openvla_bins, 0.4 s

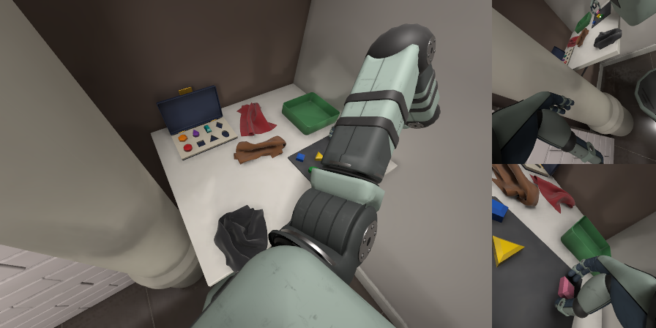R 348 -87 711, -1 58 81, -41 -74 53, 40, tips 13 13 104, 20 65 105, 5 66 105, -8 34 56. L -386 352 224, 0 58 82, -16 81 -57, 81, tips 13 10 103, 18 -89 104, 3 -90 105, -11 -90 102. Base. Head -46 54. Camera 552, 0 -58 -81

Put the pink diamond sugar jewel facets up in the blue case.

128 129 130 128 128 128 127 128 128 128 128 128 128 128 128 128 128 128 128 128 128 128 128 128 128 255 128 128 128 128 128 128 128 128 128 128 128 128 128 128 128 128 128
